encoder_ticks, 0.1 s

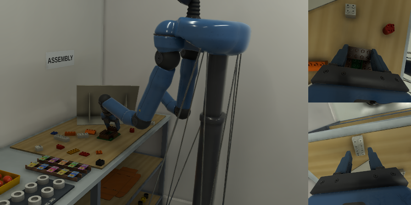R joints 35 -3 118 3 -111 -35, 366 -398 68, 9 0 -100, -2 100 0, 45. L joints -26 18 84 27 -89 118, 499 -99 56, 0 -50 -87, -100 1 0, 62. Torso joints 707. Base. Camera -324 1533 690, 32 -92 -25, -94 -34 6
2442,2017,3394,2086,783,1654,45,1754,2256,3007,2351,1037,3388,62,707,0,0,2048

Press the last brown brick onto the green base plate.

2442,2017,3394,2087,783,1654,45,1755,2255,2991,2352,1050,3378,53,707,0,0,2048
